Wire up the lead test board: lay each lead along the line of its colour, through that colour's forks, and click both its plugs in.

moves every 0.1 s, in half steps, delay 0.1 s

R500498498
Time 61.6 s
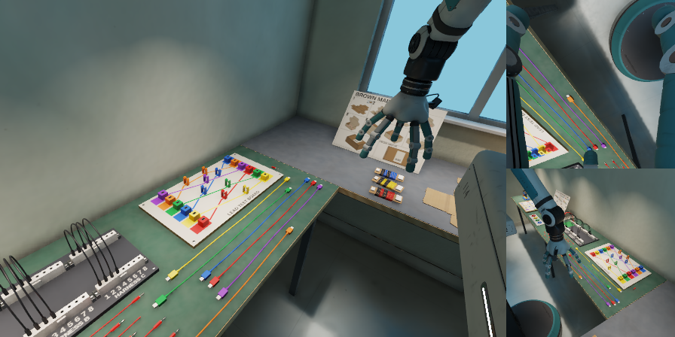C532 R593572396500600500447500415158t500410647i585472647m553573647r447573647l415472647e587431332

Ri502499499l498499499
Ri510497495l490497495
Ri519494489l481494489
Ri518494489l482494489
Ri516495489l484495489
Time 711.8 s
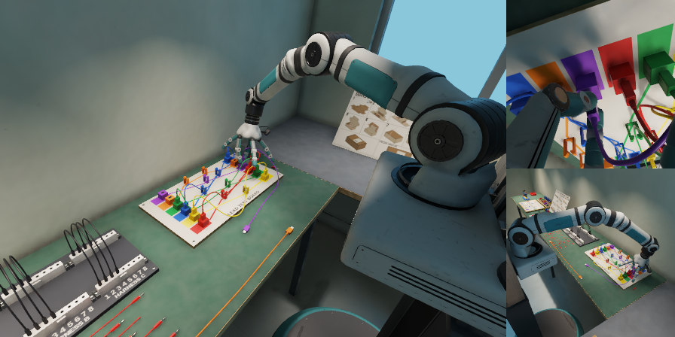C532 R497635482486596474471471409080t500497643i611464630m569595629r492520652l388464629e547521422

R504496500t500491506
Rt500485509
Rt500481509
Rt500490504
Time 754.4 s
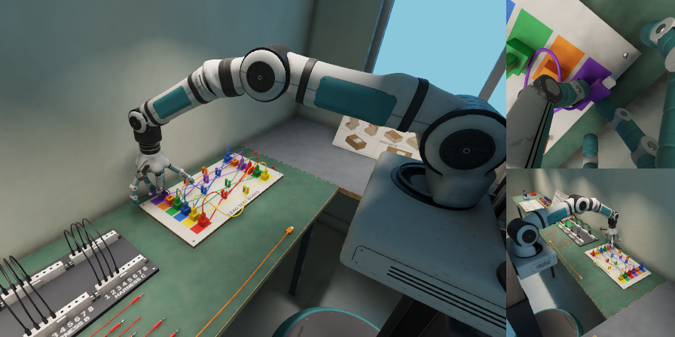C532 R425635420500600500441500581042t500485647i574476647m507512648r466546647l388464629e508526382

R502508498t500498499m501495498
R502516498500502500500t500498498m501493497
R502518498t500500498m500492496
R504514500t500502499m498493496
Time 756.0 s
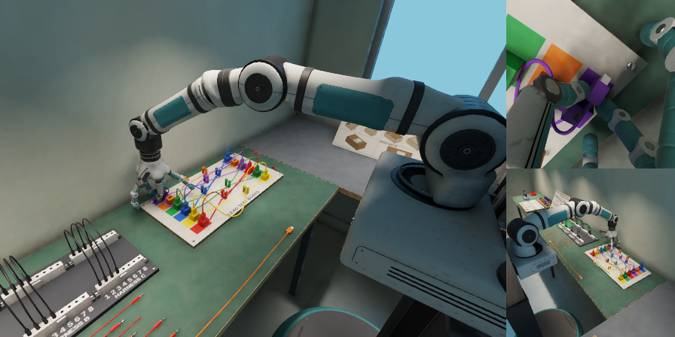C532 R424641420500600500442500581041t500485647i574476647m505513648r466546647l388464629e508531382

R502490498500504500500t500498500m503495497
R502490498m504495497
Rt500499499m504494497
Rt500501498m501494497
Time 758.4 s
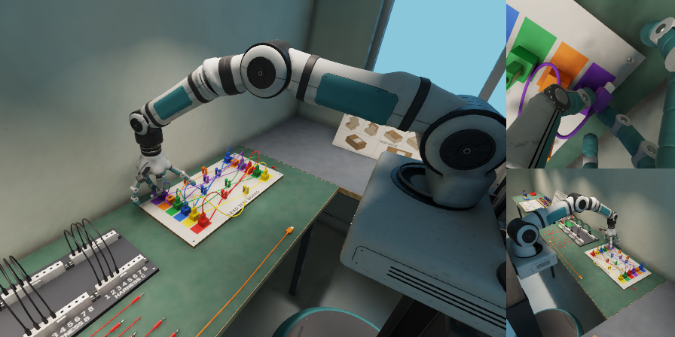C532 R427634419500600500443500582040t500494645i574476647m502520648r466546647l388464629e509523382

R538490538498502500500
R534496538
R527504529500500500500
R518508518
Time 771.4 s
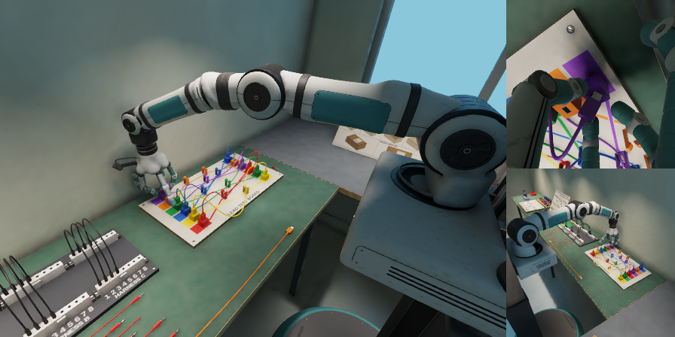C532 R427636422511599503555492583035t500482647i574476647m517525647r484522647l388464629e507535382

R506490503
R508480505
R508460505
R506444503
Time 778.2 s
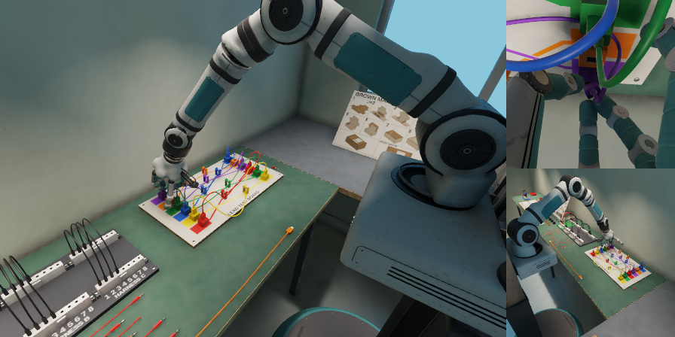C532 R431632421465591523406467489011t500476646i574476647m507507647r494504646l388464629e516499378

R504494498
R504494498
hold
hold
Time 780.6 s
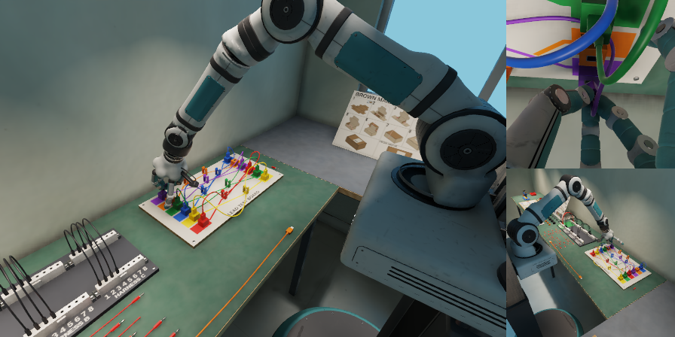C532 R432631420465591523406467489000t500492647i574476647m505507647r496506646l388464629e516498378

hold
hold
R502494500t500501500m497497498r499499500
R502490500496504498500t500502500m495496497r499498500
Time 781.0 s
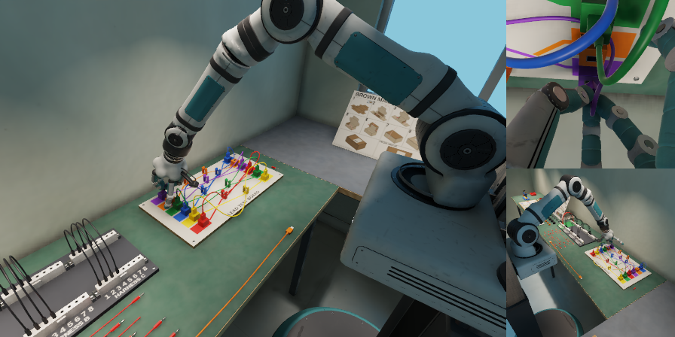C532 R431631420465591523406467489000t500491647i574476647m506507646r497506645l388464629e516498378

R500484502490510495500t500503500m493494496
R495480506485516492500t500505498m492492494r501498499
R493482507479524488500t500507497m491491493r502497498
R491488507473528485500t500508495m491490491r503498498
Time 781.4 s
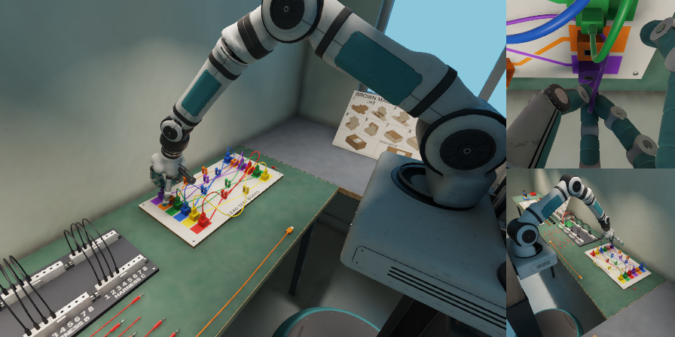C532 R431629421470594519405470498001t500490648i574476647m504507647r495505646l388464629e516498379

R491492507470532483500
R493492509470534483500
R493494511470532483500
R493498511472532483500
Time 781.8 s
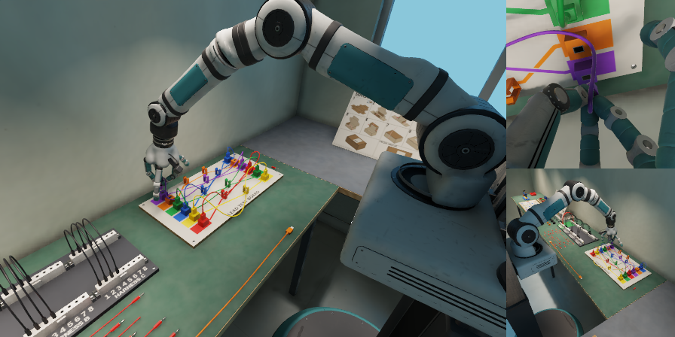C532 R429627422485599503405485526000t500491647i574476647m504506646r495505646l388464629e514507382

R495500510475528485500
R497500508479522490500
R499500506485516492500
R501502506490510495500
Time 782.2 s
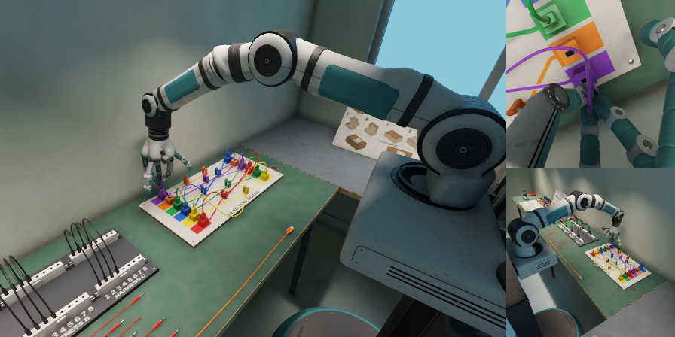C532 R427627423495599486411502546000t500491647i574476647m504506646r495505646l388464629e512521387

hold
R504498500498502500500
hold
hold
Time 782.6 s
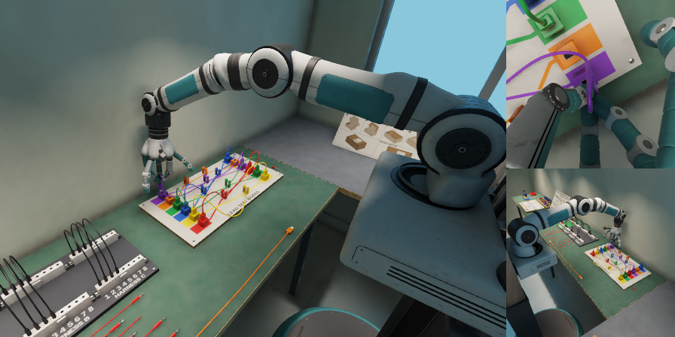C532 R427628424497598482414506550000t500491647i574476647m504506646r495505646l388464629e512526389

R504500500500504498500
R504502500502510496500
R504504500503512494500
R504502500501510494500
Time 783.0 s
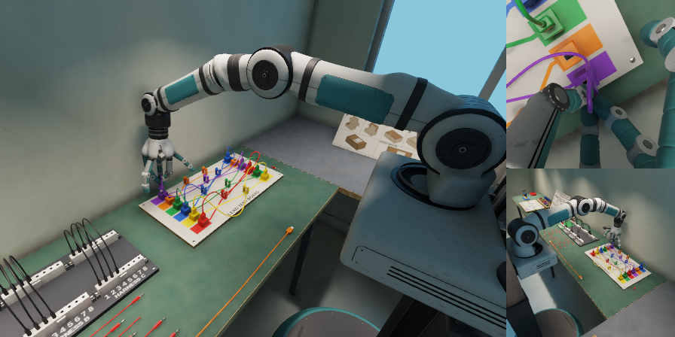C532 R428628424498598483416507554000t500491647i574476647m504506646r495505646l388464629e511527389

R506502501500506496500
R504500500
hold
hold
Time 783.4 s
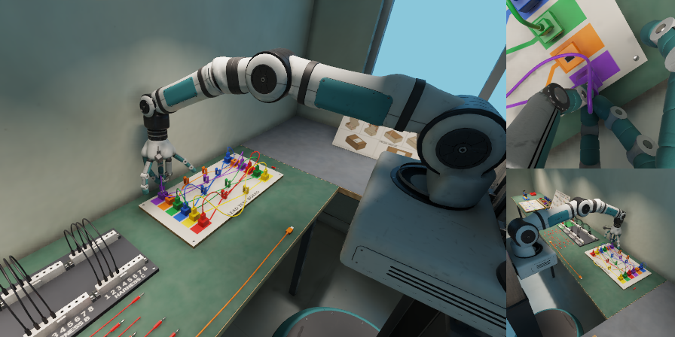C532 R428629424500599483419510558000t500491647i574476647m504506646r495505646l388464629e511529388

R504500500
hold
R502500500
R502500500
hold
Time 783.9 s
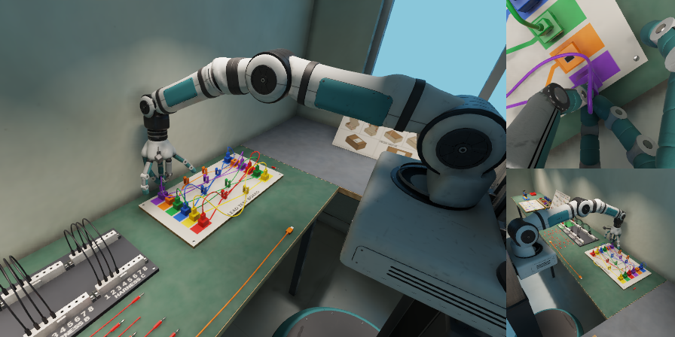C532 R428629424500599483419510558000t500491647i574476647m504506646r495505646l388464629e511529388

hold
hold
R504498500
R504500500
hold
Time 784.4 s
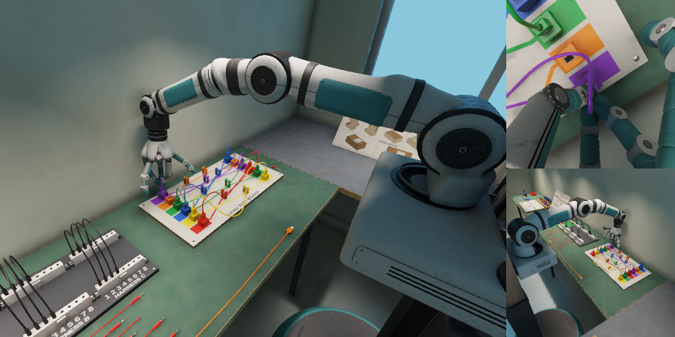C532 R428630424500599483419510558000t500491647i574476647m504506646r495505646l388464629e511529388

R502502500
R502504500
hold
Rt500502499m499497499r502500500
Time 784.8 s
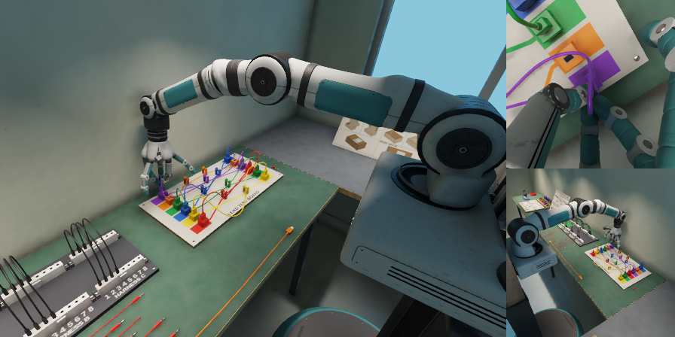C532 R428630424500599484419510558000t500491647i574476647m504506646r495505646l388464629e511530389

Rt500504498m499496498r503500499
Rt500505497m498495497r504500499
Rt500507496m497494496r505500499
R504504498t500508495m496493495r505500498
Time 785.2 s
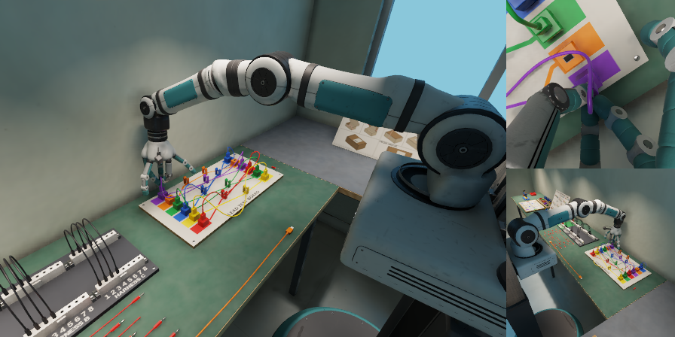C532 R428630424500599484419510558000t500490648i574476647m505506646r496505646l388464629e511530389

Rt500510494
R504506498t500511493m495493495
R504508498t500512493m494492495r502500500
R506510499t500513492m493491494
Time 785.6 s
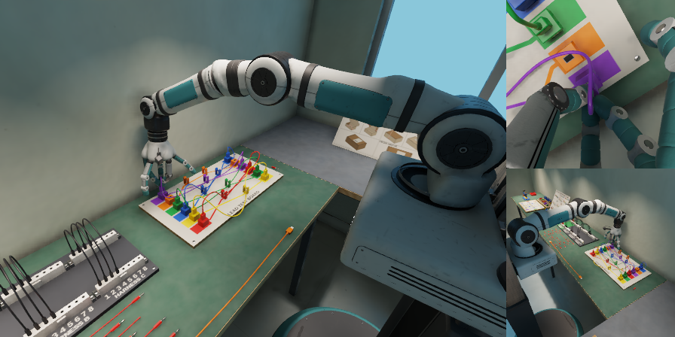C532 R428630424500599484419509558000t500491647i574476647m505506646r496505645l388464629e511530389

Rt500514492m492490493r502499500
R504512496m491489493
Rt500515492m491488492
Rt500516491m490487491
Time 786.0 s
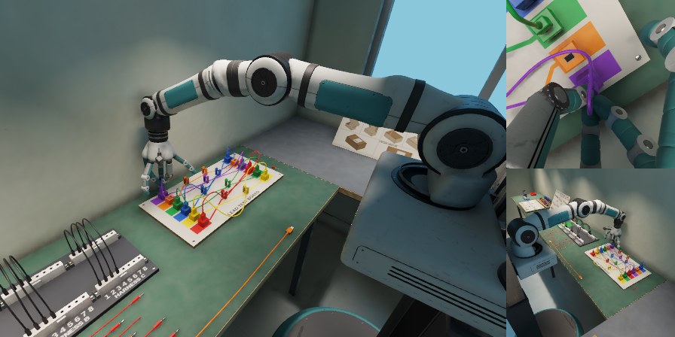C532 R428631424499599484419509558000t500491647i574476647m505506646r496505645l388464629e511530389

hold
hold
R506512497
R506516497
R506518497
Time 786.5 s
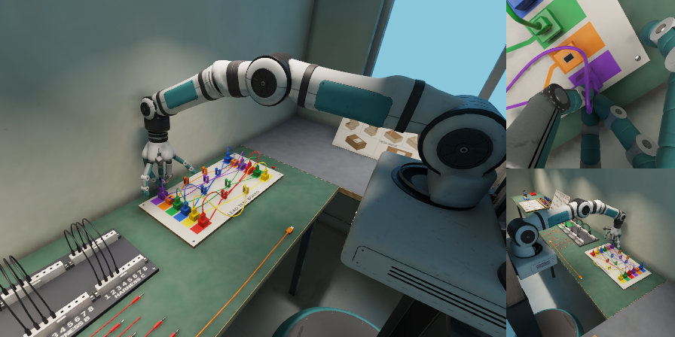C532 R428631424499599484419509558000t500491648i574476647m505506647r496505646l388464629e511530389

R507522495
R507524495
R509526495
R509526495
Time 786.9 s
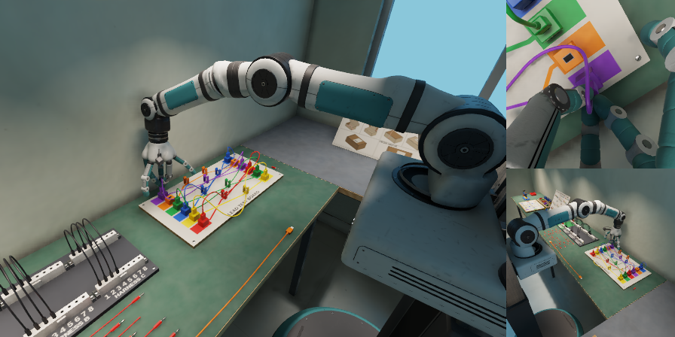C532 R428631424499599484419509558000t500491648i574476647m505506646r496505645l388464629e511531389

Rt500502498m499499498r501501500
Rt500503498m498498497
Rt500504496m497498496r501502500
Rt500507496m495497496
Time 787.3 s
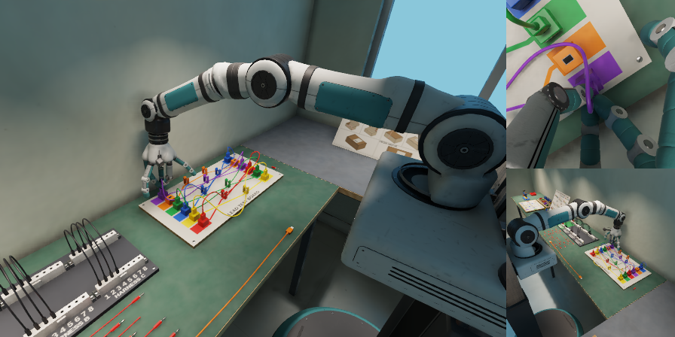C532 R428632424499599484419509558000t500490647i574476647m505506646r497504645l388464629e511532389

Rt500509495m493496496r500504502
R506510497t500511495m491495497r499505504
R504506496
R504502498t500503499m498498500r499501502
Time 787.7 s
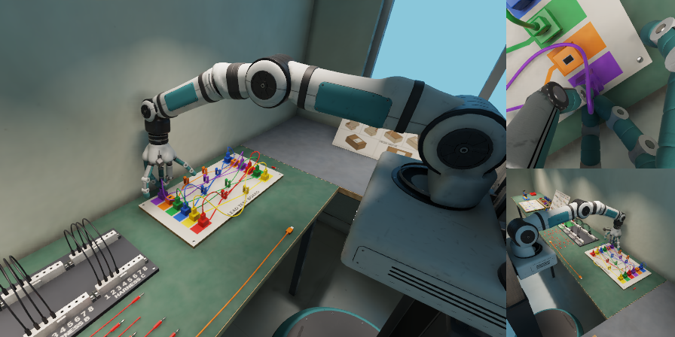C532 R428632424499599484419509558000t500491647i574476647m505506646r497505645l388464629e511532389

R504498500t500504499r499501502
R502496500t500505498m497496498r500501502
Rt500507496r500501501
Rt500509494m497495496
Rt500510493m496494495r501501499
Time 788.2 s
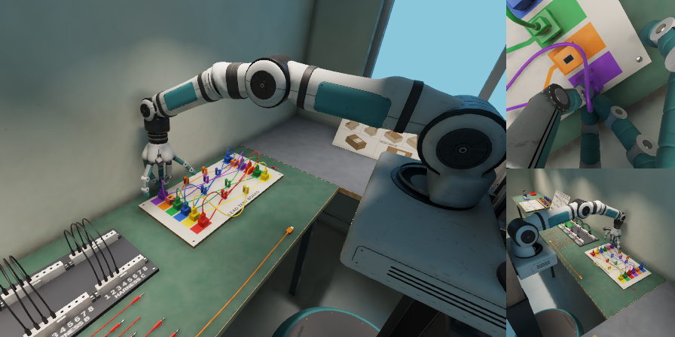C532 R428632424500599483419510558000t500490648i574476647m505507647r496505646l388464629e511531389

Rt500511492m496495495r501501498
R504496500t500512492m497496497r501500499
Rt500512492m498497499
R502496500m497495498
Rt500501496m504505500r495508501
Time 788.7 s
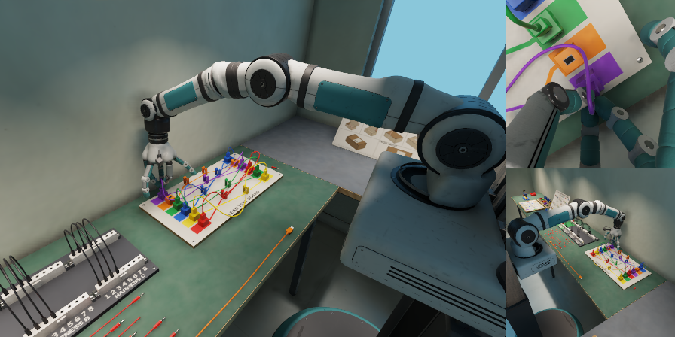C532 R428632424500599483419510558000t500493645i574476647m505508647r495506646l388464629e511531389

Rt500489497m506508501
Rt500488498r495508501
Rt500486498m506508500r494508500
Rt500487503m506508500r494508500
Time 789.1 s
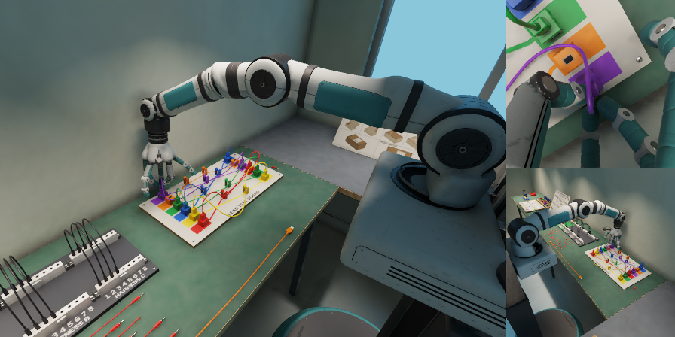C532 R428632424500599483419510558016t500485642i574476647m509514647r491513646l388464629e511531389

Rt500492504m506508499r494509500
hold
Rt500500502m503503500
hold
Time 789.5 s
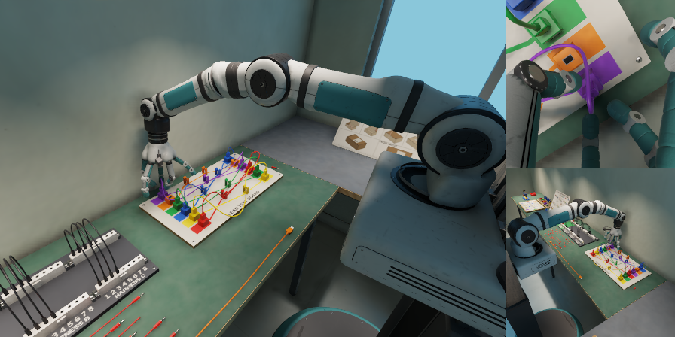C532 R428632424500599483419510558038t500473646i574476647m515522647r484522646l388464629e511531389

hold
R506492503
R508484505
R507474507
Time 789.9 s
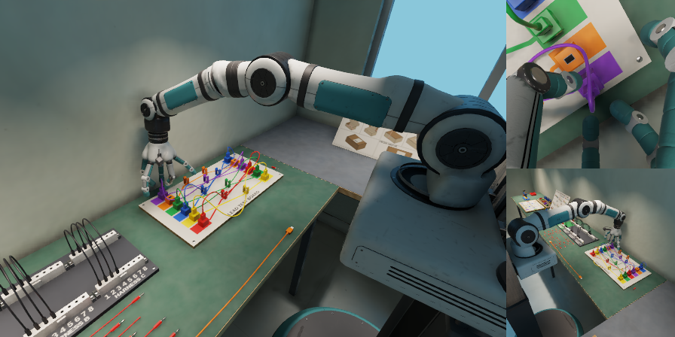C532 R428631424500599484419510558040t500474647i574476647m517523647r483523646l388464629e511530389

R507464507
R507452507
R508442505
R510428501
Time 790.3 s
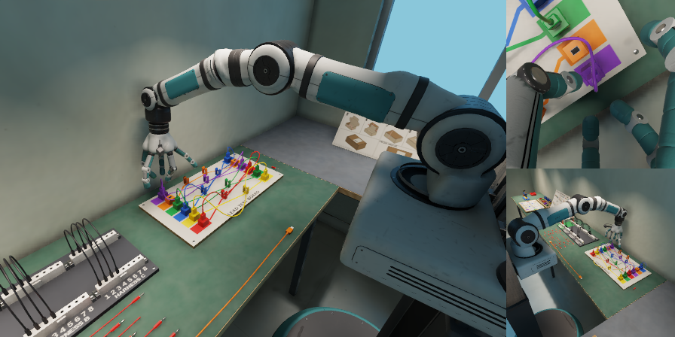C532 R429623426500599484419509558040t500474647i574476647m517523647r483523646l388464629e512524389

R516418498
R526422499
R534436500
R524464500
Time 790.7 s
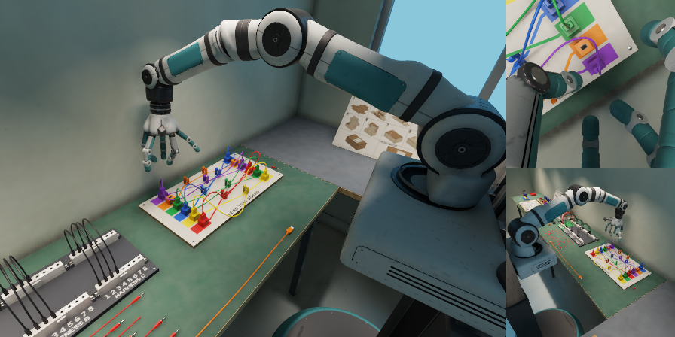C532 R433606426500599484419509558040t500474647i574476647m517523647r483523646l388464629e515510388

R510488501
hold
hold
Rt500506500i504499501m507510500r505493500l501500501
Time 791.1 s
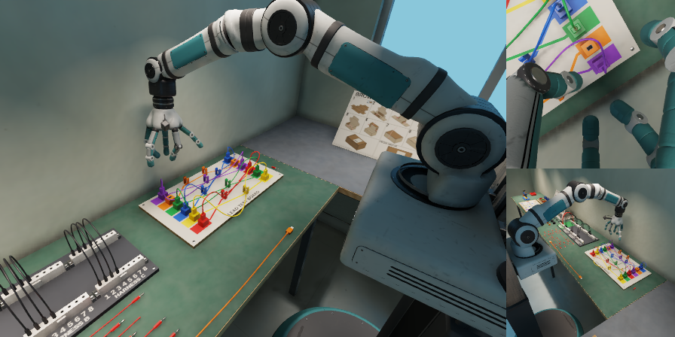C532 R435604426500599483419510558040t500474647i574476647m517523647r483523646l388464629e517505388

Ri516494495m510514502l512504509
Ri521493491m513518504l516505512
Ri521493490m514518503
Ri518494490m514519501
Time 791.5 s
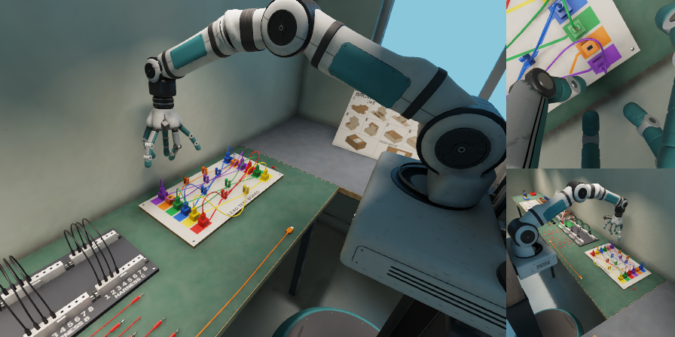C532 R435604426500599483419510558043t500479647i590471642m528539650r488517647l400467638e517505388

Ri513496493m514519499
Ri510497494m514519497
Ri508498495m514519495
Ri506498496m513519493
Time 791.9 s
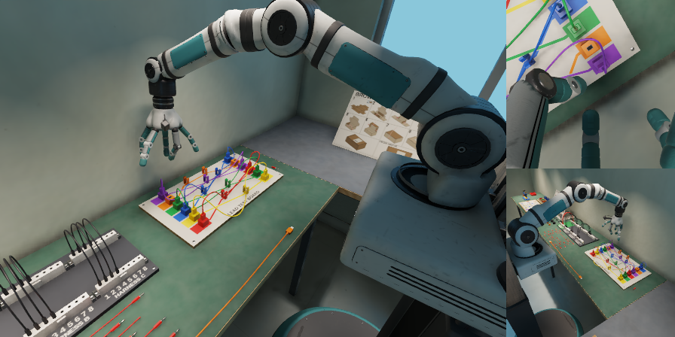C532 R435604426500599483419510558062t500480647i607465633m545561649r488516646l404469641e517505388

Rm513518491
Rm513518489
Rm512517487
R508498499m507509493
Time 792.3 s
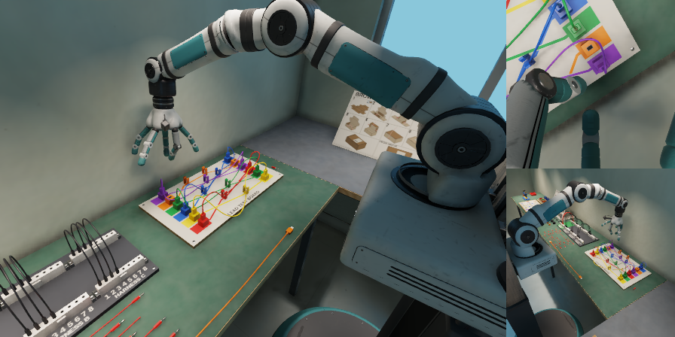C532 R435604426500599483419510558080t500480647i612464629m561584639r488516646l404469641e517505388

R531502491500498500500m505507494
R558506482502496500500m503504496
R581508474502494500500m503504496
R596510470502492498500
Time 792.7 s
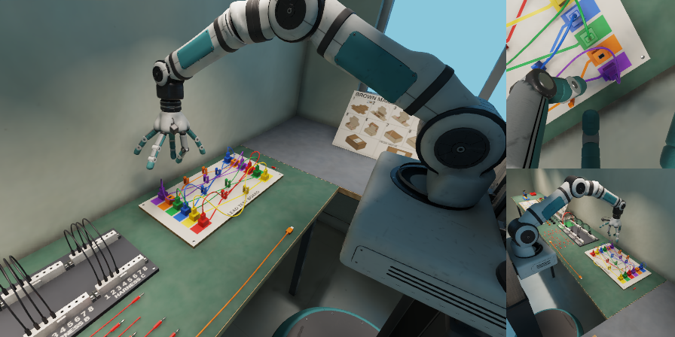C532 R443605423500599484418509556087t500480647i612464629m567592631r488516646l404469641e520499386

R600514470502492498500
R600514468502492498500
R602514468502492496500
R602514468502492496500
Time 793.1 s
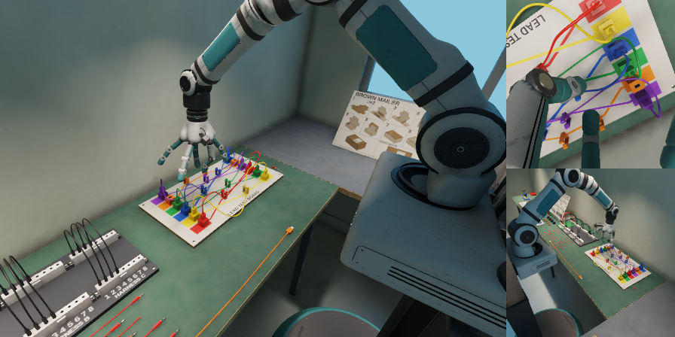C532 R465608416502599486415509551088t500480647i612464629m568593631r488516646l404469641e530483383

R602514468502492498500
R602514468502492498500
R602516468502492498500
R600518468502492498500
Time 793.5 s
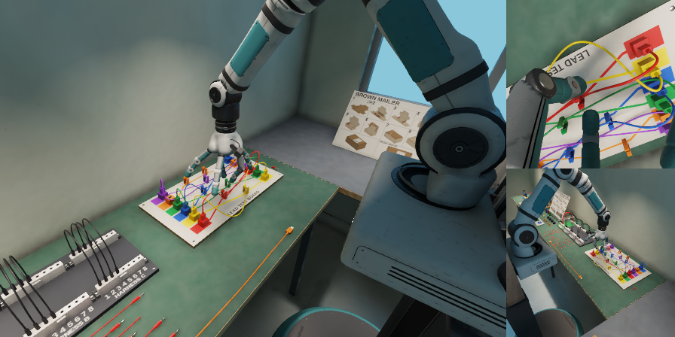C532 R487612409504599489412508546088t500480647i612464629m568593631r488516646l404469641e539473379

R599522472502492498500
R599526474502492496500
R599530476502492496500
R599532476502492498500
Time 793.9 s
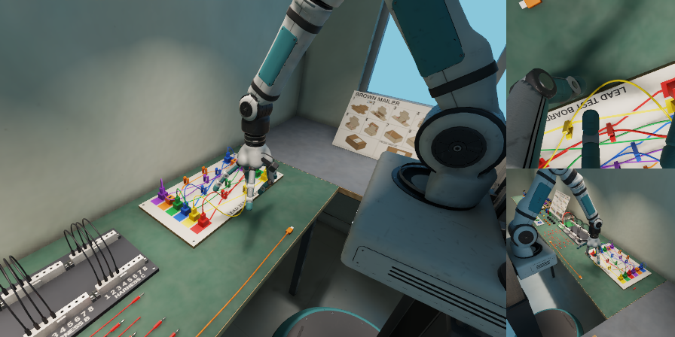C532 R508617403506599491409509541088t500480647i612464629m568593631r488516646l404469641e546468377

R599532478502492498500
R597534478502492498500
R585544479502492498500
R571554479502494498500
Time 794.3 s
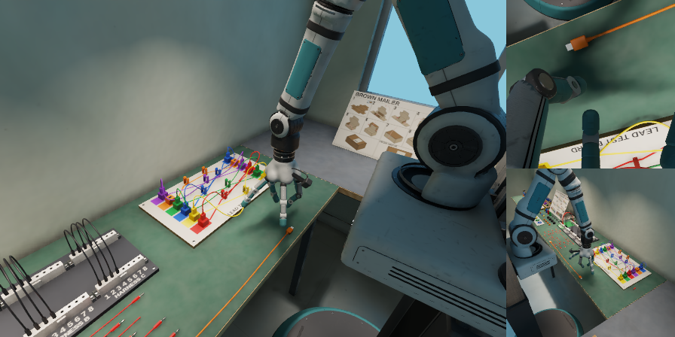C532 R529625398507600493407509535088t500480647i612464629m568593631r488516646l404469641e550466380

R540558484
R513552489
R500530496500498500500
hold
